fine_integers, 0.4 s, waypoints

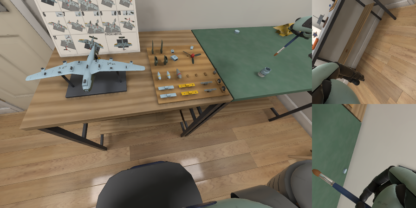R 538 -633 1025, 29 -79 -54, 94 34 0, 0, tips 15 29 91, 16 44 92, 5 38 53. L 147 555 814, -21 -1 -98, -15 -99 4, 81, tips 13 10 103, 18 -89 104, 3 -90 105. Base. Camera 209 -15 1224, 48 -13 -87, -18 -98 5
53751,-63300,102503,12767,18224,-6967,0,1484,2900,9052,1572,4417,9200,545,3818,5306,14679,55457,81399,30909,-2402,-3350,8060,1273,1034,10331,1780,-8905,10425,342,-8954,10524,0,0,0

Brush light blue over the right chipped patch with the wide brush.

53858,-68398,97903,12789,18307,-7026,97,1593,3431,8830,1680,3820,8813,544,3823,5296,14738,55492,81357,30911,-2408,-3334,8060,1272,1034,10331,1781,-8905,10425,342,-8954,10525,-78,70,-1
